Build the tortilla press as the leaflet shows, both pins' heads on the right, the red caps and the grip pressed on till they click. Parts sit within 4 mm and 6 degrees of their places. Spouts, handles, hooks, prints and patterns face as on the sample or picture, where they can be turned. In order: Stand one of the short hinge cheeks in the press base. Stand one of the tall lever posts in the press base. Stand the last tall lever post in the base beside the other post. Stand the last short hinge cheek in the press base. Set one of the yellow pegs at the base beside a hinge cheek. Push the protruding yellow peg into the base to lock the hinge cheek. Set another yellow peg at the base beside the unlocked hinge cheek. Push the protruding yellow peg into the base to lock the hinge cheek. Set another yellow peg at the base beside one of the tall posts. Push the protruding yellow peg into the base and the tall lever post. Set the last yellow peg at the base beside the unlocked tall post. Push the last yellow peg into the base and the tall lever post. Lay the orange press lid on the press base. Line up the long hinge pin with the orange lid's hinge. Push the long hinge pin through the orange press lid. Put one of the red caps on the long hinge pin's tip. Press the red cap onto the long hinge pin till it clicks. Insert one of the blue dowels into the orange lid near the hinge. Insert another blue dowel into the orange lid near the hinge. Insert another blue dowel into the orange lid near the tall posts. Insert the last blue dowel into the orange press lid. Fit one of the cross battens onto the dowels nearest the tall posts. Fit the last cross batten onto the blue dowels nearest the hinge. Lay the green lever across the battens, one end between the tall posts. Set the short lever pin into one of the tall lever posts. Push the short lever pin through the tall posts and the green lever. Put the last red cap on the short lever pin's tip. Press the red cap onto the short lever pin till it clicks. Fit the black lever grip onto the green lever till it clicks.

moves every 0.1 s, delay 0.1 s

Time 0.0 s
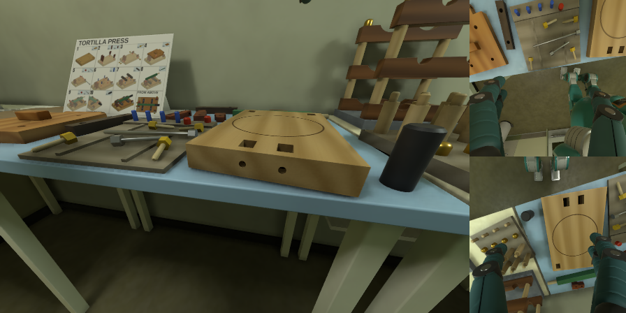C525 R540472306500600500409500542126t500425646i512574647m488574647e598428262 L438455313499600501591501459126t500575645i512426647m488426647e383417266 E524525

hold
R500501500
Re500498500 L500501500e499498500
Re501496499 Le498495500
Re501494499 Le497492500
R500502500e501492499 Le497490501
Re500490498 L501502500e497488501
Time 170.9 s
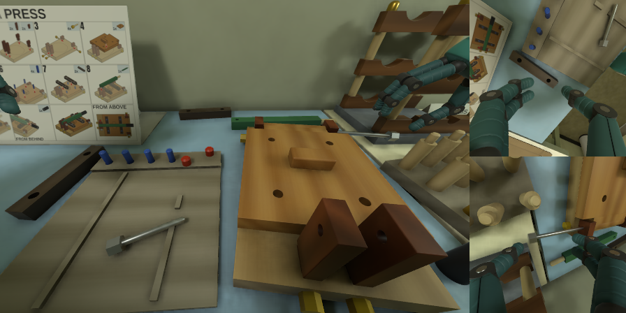C540 R586534325463592515408462507076t500453645i512546647m488546647e631459249 L424520295500600504548504412043t500530645i512470647m488470647e368452245 E500540

R497517501
R495517501
R493512501
R489506501
R484501501
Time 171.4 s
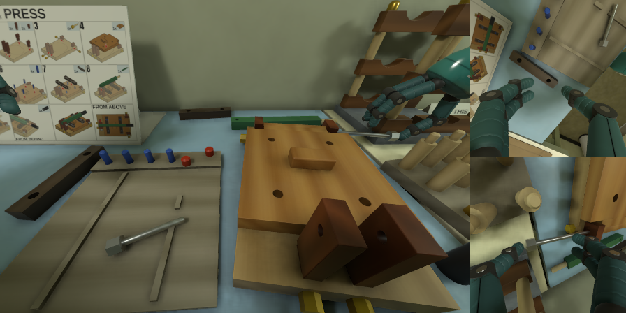C540 R583541326463592515408462507076t500453645i512546647m488546647e629462252 L424520295500600504548504412043t500530645i512470647m488470647e368452245 E500540

R481499502
R479499502t500502500
R478499502
R478499502t500502500e493499510
R479499503t500502500e492498510
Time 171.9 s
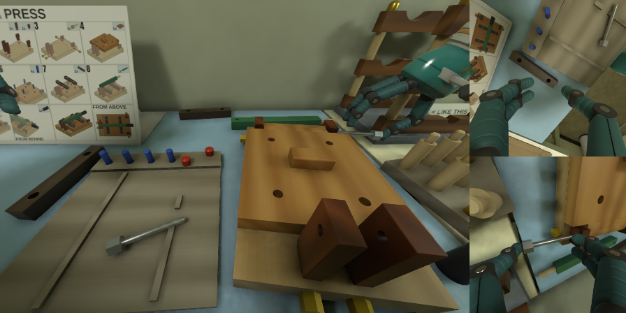C540 R572541327463592515408462507077t500452645i512546647m488546647e627463256 L424520295500600504548504412043t500530645i512470647m488470647e368453245 E500540

R479499502
R479499502
R479500501
R482499502
R485499502
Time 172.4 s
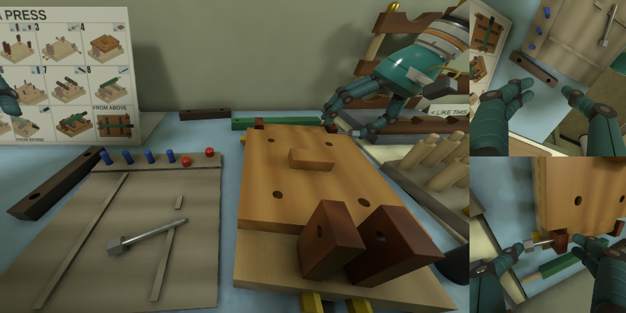C540 R561541328463592515408462507076t500453645i512546647m488546647e623464261 L424520295500600504548504412043t500530645i512470647m488470647e369453245 E500540

R488499501
R488500501
R489500501
R490500501
R491500501
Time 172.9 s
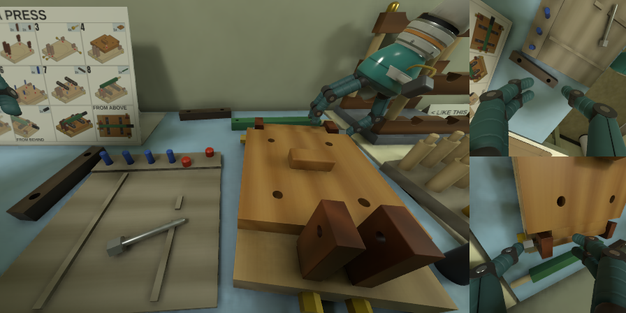C540 R555541329463592515408462507076t500453645i512546647m488546647e620465264 L424520295500600504548504412043t500530645i512470647m488470647e369453245 E500540

R491500501
hold
R497500500500499501500
hold
Rt500503501
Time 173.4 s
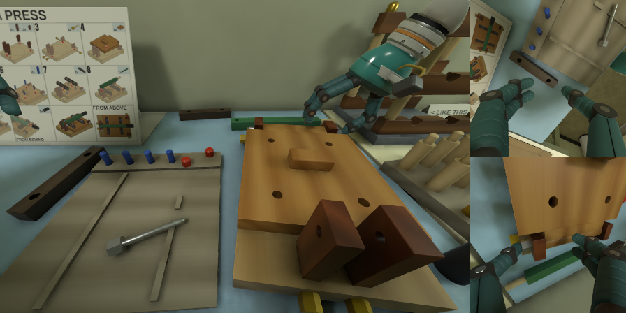C540 R553541329463592514408462507078t500451645i512546647m488546647e619465265 L424520295500600504548504412043t500530645i512470647m488470647e368453245 E500540

R500500500 L502501501t500496500i500505500m500505500
R505496499t500504501 L511505503502500498500t500490500m500506500
R510491499 L523511506504501496500t500495500i500505500
R511484499t500503500 L536517509512501489500t500495500i500505500m500506500
R509480499t500500499e505487495 L545522512519502482500t500497500i500505500m500505500
